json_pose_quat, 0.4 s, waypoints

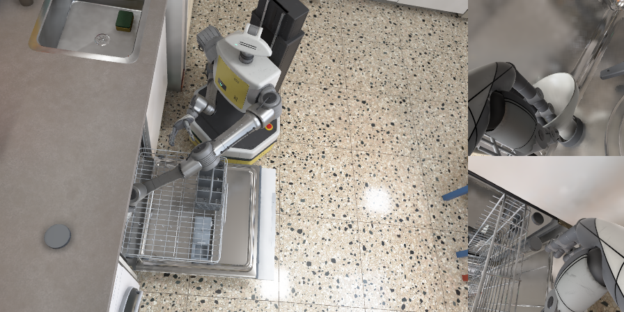R 420 3 38, 55 83 -10, 74 -54 -41, 104, tips 9 -10 133, 25 112 135, 6 113 135, -11 113 131. L 950 184 45, 26 20 -94, -95 -13 -29, 1, tips 17 -40 134, 25 -57 136, 7 -58 136, -11 -65 131. Camera 978 668 1769, -37 -22 -90, -74 66 14
{"right": {"position": [0.420, 0.003, 0.038], "rotation": [0.433, -0.713, -0.207, -0.511], "gripper": 0.104, "thumb": [0.009, -0.010, 0.133], "index": [0.025, 0.112, 0.135], "middle": [0.006, 0.113, 0.135], "ring": [-0.011, 0.113, 0.131]}, "left": {"position": [0.950, 0.184, 0.045], "rotation": [0.163, -0.752, 0.638, -0.035], "gripper": 0.001, "thumb": [0.017, -0.040, 0.134], "index": [0.025, -0.057, 0.136], "middle": [0.007, -0.058, 0.136], "ring": [-0.011, -0.065, 0.131]}}

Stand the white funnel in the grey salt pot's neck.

{"right": {"rotation": [0.432, -0.713, -0.208, -0.512], "middle": [0.007, 0.113, 0.135]}, "left": {"position": [0.950, 0.185, 0.043], "rotation": [0.164, -0.753, 0.636, -0.036], "gripper": 0.000, "thumb": [0.012, -0.050, 0.131], "index": [0.023, -0.051, 0.133], "middle": [0.006, -0.056, 0.134], "ring": [-0.011, -0.063, 0.131]}}
